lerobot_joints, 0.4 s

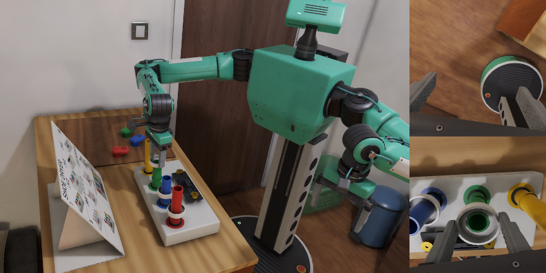R joints 77 41 -78 104 81 -96 75, 570 -180 175, -1 -1 -100, -21 -98 1, 56. L joints 59 73 -42 121 92 -110 45, 454 398 280, 0 0 -100, 0 -100 0, 110. Torso joints 678. Base. Camera 1187 579 833, -65 -58 -49, -71 70 11
{"right_j1.pos": 77.3, "right_j2.pos": 40.7, "right_j3.pos": -78.3, "right_j4.pos": 104.5, "right_j5.pos": 81.5, "right_j6.pos": -96.4, "right_j7.pos": 74.7, "right_grip.pos": 51, "left_j1.pos": 59.1, "left_j2.pos": 72.8, "left_j3.pos": -42.2, "left_j4.pos": 121.2, "left_j5.pos": 91.6, "left_j6.pos": -110.1, "left_j7.pos": 44.9, "left_grip.pos": 100, "t1.pos": 677.6, "forward.pos": 0.0, "left.pos": 0.0, "turn_left.pos": 0.0}

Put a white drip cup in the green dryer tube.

{"right_j1.pos": 75.5, "right_j2.pos": 40.6, "right_j3.pos": -79.0, "right_j4.pos": 104.1, "right_j5.pos": 79.7, "right_j6.pos": -94.8, "right_j7.pos": 74.3, "right_grip.pos": 47, "left_j1.pos": 59.2, "left_j2.pos": 72.7, "left_j3.pos": -42.2, "left_j4.pos": 121.2, "left_j5.pos": 91.6, "left_j6.pos": -110.2, "left_j7.pos": 45.0, "left_grip.pos": 100, "t1.pos": 677.6, "forward.pos": -0.1, "left.pos": 0.0, "turn_left.pos": 0.0}
